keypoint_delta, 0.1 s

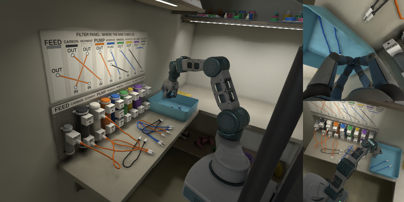R 156 466 1185, -6 92 39, -81 -28 51, 6, tips 0 -13 153, 11 0 152, 0 11 153, -11 0 152. Base. Camera 1472, 3 40 92, 100 -8 0

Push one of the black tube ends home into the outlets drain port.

R468485449514505483496500501t500493504i508500504m500507504r492500505 B500500500
